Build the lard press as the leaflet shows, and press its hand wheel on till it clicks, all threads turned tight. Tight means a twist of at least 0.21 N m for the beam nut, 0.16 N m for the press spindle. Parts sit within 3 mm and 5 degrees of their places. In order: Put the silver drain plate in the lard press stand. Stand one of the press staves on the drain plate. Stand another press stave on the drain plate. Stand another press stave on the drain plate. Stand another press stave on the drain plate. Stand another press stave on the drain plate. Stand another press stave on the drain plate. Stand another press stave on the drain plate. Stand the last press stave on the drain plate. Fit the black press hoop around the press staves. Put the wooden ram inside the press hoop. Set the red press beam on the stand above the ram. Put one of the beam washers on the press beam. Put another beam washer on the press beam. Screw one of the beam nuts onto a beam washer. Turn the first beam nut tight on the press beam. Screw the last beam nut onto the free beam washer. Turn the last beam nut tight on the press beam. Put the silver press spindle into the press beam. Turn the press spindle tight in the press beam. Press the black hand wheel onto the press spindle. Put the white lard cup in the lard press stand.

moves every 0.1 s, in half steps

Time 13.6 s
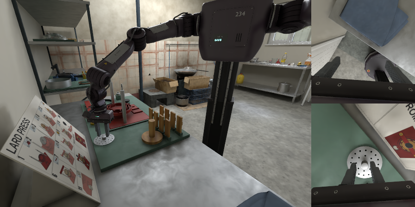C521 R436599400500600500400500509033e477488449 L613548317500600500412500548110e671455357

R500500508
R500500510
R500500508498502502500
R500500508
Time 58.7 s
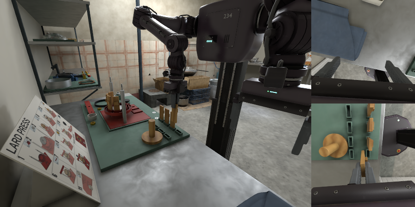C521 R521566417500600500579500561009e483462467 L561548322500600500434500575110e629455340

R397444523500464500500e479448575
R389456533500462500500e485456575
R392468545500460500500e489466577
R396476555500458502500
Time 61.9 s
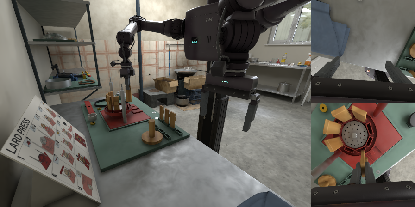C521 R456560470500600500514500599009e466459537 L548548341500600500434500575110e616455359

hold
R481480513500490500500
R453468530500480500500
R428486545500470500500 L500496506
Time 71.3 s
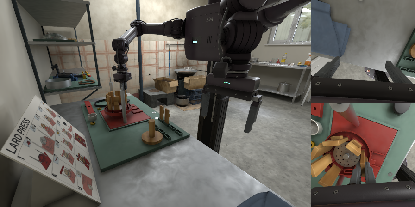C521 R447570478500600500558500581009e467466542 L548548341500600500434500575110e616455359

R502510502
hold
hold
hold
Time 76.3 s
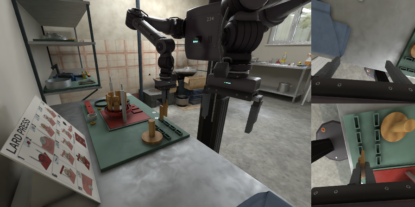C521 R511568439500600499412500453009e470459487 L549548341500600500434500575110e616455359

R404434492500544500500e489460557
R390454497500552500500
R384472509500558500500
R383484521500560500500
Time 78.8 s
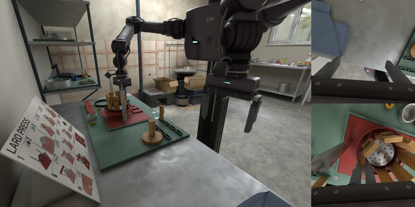C521 R450571457500600500419500558009e463463520 L548548341500600500434500575110e617455359

hold
hold
hold
R500496502500500500503
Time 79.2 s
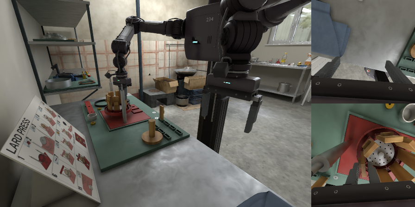C521 R450571457500600500419499558024e463463520 L548548341500600500434500575110e617455359

R502472502
R504442500
R534432498500496500500
R572440495500488500500e504472508
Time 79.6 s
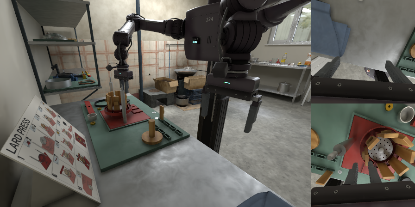C521 R455560457500600500417500556024e464459523 L548548341500600500434500575110e617455359

R598460492500476500500e504476494
R610484489500464500500e501484480
R614504491500450498500
R612514489500438498500
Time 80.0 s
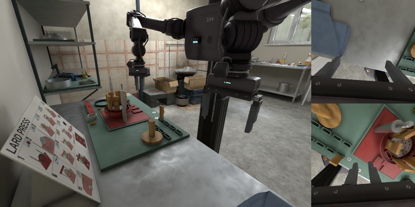C521 R479557455500600500404500527024e464455521 L549548341500600500434500575110e616455359

R610526489502428500500
R606536491500422500500
R598550494500420498500e504516420
R586562494500424498500e510524413
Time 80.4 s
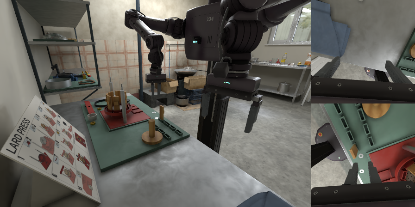C521 R502567452500600501406500467024e465457505 L548548341500600500434500575110e616455359

R560564495500444500500
R532558499498468500500
R512536501498486498500
R502512504
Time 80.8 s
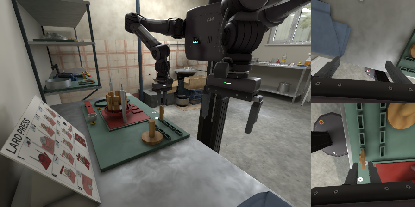C521 R508577451500600500415500447024e466464494 L548548340500600500434500575110e616455359

R500500504
hold
hold
R500510502
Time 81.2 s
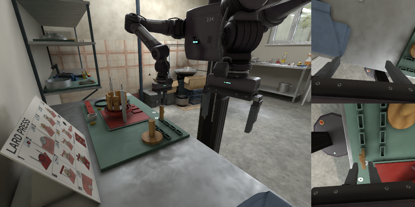C521 R509578452500600500415500447024e466464494 L549548341500600500434500575110e616455359

R498526504
R498536504e496542504
R498536502500500500476e496546506
R500526504
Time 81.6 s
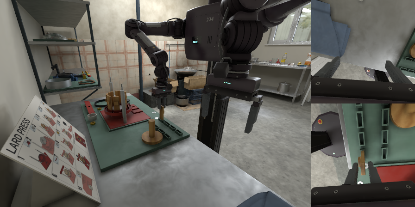C521 R508585452500600501415500447024e466472494 L548548341500600500434500575110e616455359

hold
hold
hold
hold
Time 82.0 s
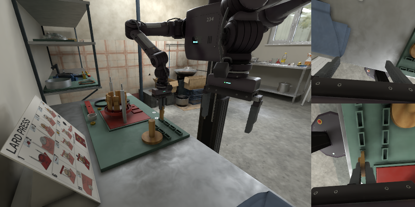C521 R508586452500600500415500447009e466473494 L549548341500600500434500575110e616455359

hold
R500488502
R500468502
R496444504500502500500
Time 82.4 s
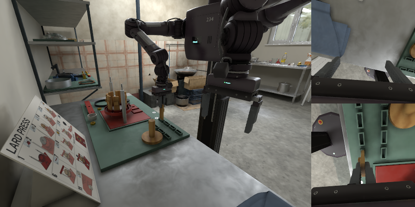C521 R508581452500600500415500447009e466471495 L548548340500600500434500575110e616455359

R486426509500504500500
R463420516500508500500
R431426525500514500500
R407442532500518500500
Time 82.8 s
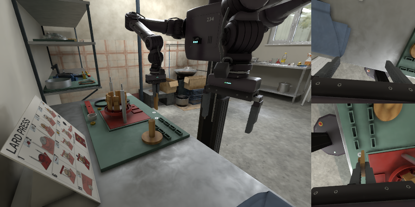C521 R499566454500600500412500453009e464460508 L549548340500600500434500575110e616455359

R396460537500520500500
R390474537500522500500e506488580
R390484537500524502500e509490560
R390494537502524502500
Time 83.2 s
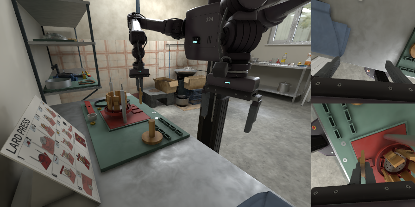C521 R472559463500600500404500471009e464457527 L548548341500600500434500575110e616455359

R391502535500522502500
R407512530500518500500
R431524525500514500500e498526508
R461522516500508502500e496526502
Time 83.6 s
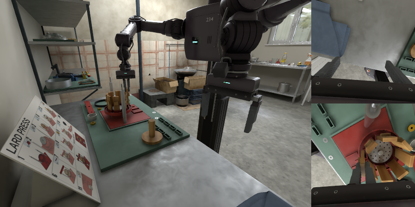C521 R454563468501600500402501483009e465460534 L548548341500600500434500575110e616455359

R486508507
hold
hold
hold
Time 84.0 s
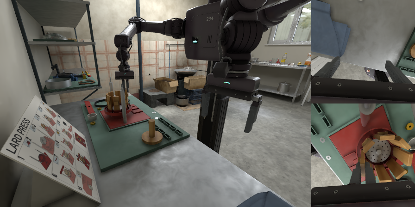C521 R452564469500600500401500484009e465462535 L548548341500600500434500575110e616454359

hold
R502510500500502500500
R502524502
R504532502
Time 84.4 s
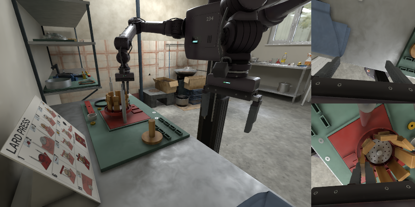C521 R452567469500600500401500485009e465463534 L548548341500600500434500575110e616454359

R502532502
R502520502
R502506502
hold
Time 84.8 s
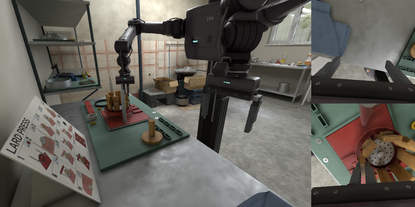C521 R453571469500600501401500485009e464464532 L548548341500600500434500575110e616454359

hold
R502502502498500498512
hold
hold
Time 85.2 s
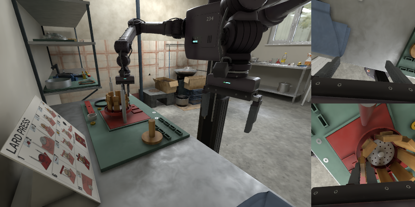C521 R453571469500600500401500485019e464465532 L548548341500600500434500575110e616454359

R502502502500500500500
R500492502
R500462504
R501428512500504500500
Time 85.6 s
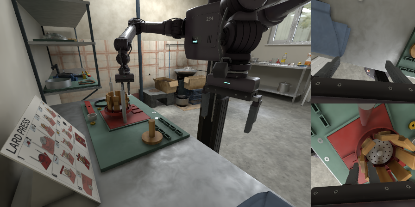C521 R452566469500600500401500485021e465464534 L548548341500600500434500575110e616454359

R492412536500512500500
R481414565500520500500
R466436590500530500500
R453468604500536500500
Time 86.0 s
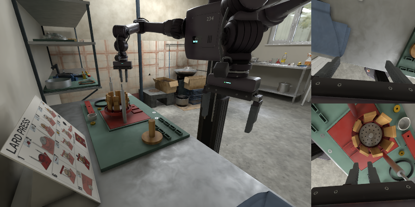C521 R446550485500600500400500504021e471461549 L549548341500600500434500575110e616454359

R439498603500538500500
R428518595502540500500
R420538582502540500500
R417552568500538500500e491498484
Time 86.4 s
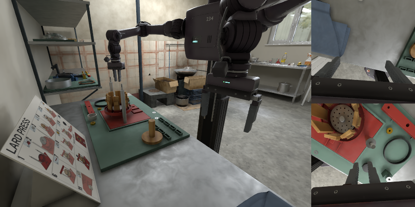C521 R429556505501600500406501534021e475466559 L548548341500600500434500575110e616454359

R416562556502534502500e476500463
R416570546502530502500e468516451
R425586533500526502500e463532438
R435598523500522502500e462544424
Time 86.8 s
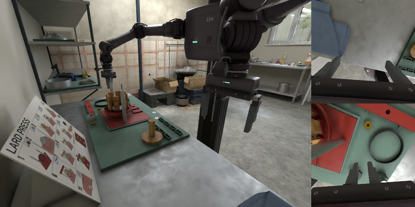C521 R411573514501600500416500554021e470469549 L548548341500600500434500575110e616455359

R455608514500514502500
R476612505500508502500
R492596500
R502574496
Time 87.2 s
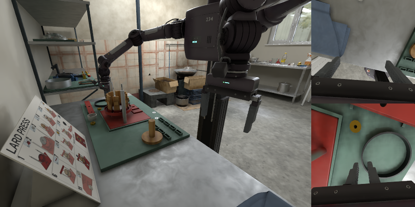C521 R405596516501600501419500559021e465481534 L548548341500600500434500575110e616455359

R506540496
hold
hold
R504498500
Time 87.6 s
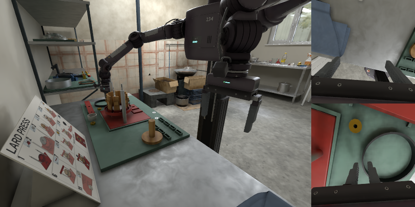C521 R405599515500600500419500559021e465485532 L548548341500600500434500575110e617455359

hold
hold
hold
R506498500
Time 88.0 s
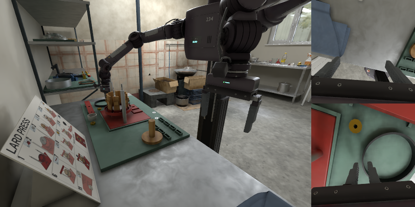C521 R405599515500600500419500559021e465485532 L548548341500600500434500575110e616455359

hold
hold
hold
R504516500
R504534500498500500479
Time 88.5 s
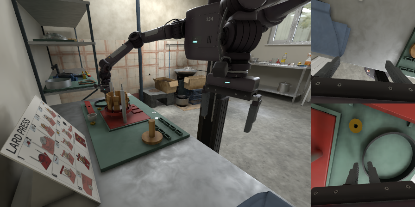C521 R406601515500600500419500559021e465486531 L548548341500600500434500575110e616455359

R504524502
hold
hold
hold
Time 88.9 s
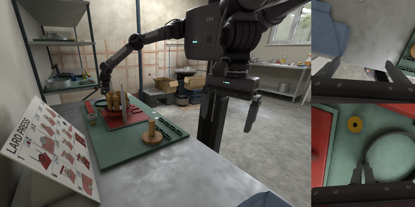C521 R406604515500600499419500559007e466489530 L548548341500600500434500575110e616455359

R504498500
R502496500
R502488500
R502478500
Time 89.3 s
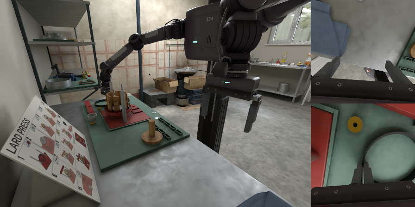C521 R406604515500600499419501559003e466488530 L548548341500600500434500575110e616455359

R502464502
R504452500
R504440498
R502430494
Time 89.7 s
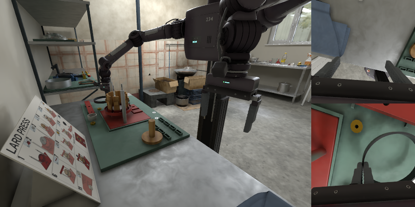C521 R406594515500600499419501559003e466482535 L548548341500600500434500575110e617455359

R495420484
R493414474
R488412462
R484414451
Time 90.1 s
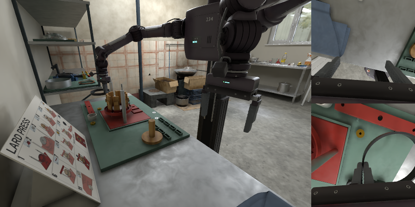C521 R403576510500600499419501559003e465473537 L548548341500600500434500575110e616455359

R481420439
R481430433
R483436425
R484442421502500502500
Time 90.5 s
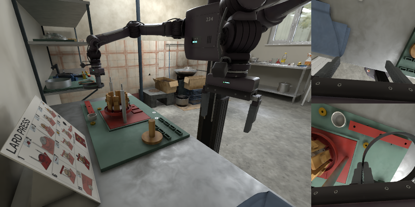C521 R399561495501600499419501559003e463468526 L548548341500600500434500575110e616455359

R488450416
R496456412
R510464409
R522472409
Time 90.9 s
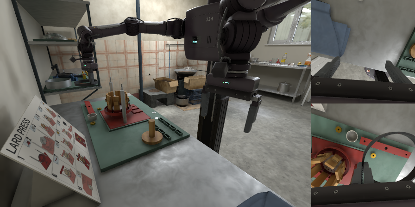C521 R397552477500600500419500559003e463466508 L548548341500600500434500575110e617455359

R542480418
R563488427
R580498446e499484518
R590504462e499476530
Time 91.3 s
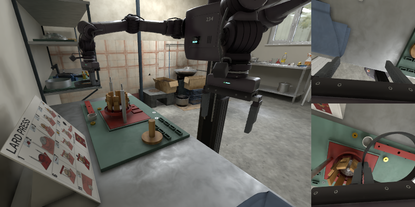C521 R410550458500600500419500559003e463463507 L548548341500600500434500575110e617455359

R595510476
R599514485
R598516494
R592518500
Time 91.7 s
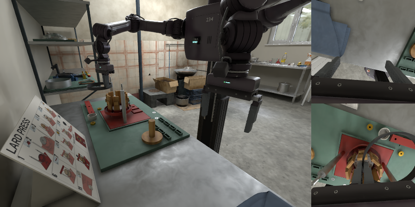C521 R431553454499600500419500559003e463462518 L548548341500600500434500575110e617455359

R584518504
R574516507
R562516509
R548514510
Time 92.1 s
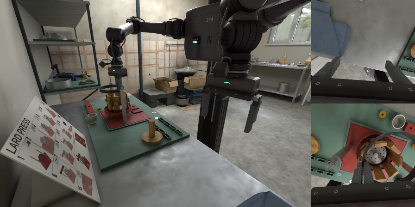C521 R447557455500600500419500559003e463464524 L548548341500600500434500575110e617455359

R534514506
R522512505
R512506503
hold
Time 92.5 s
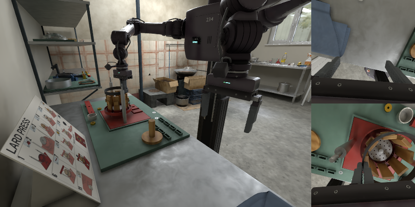C521 R452560456500600500419500559003e463465525 L548548341500600500434500575110e617455359

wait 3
R500496504
R498496504502500502500
hold
R502498502
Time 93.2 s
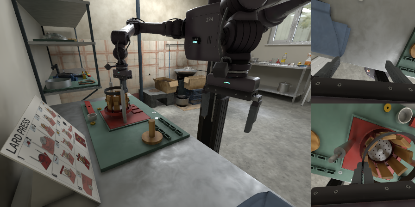C521 R452560456500600500419500559003e463465525 L548548341500600500434500575110e617455359

hold
hold
R498494504496500498500
R496492504494500494500e501496512
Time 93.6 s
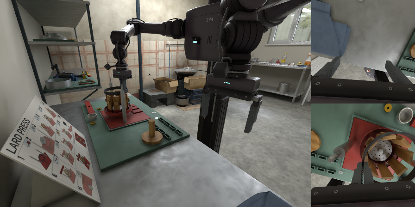C521 R452560456501600498419502559003e463465526 L548548341500600500434500575110e617455359

R498496504494500492500e500498508
R500502504494500492500
R502508504
R502508500
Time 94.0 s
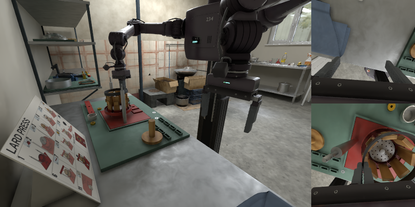C521 R451561457506600495419508558003e463466528 L548548341500600500434500575110e616455359

R506504498
R508502496
R506504498
R504506502502500502500
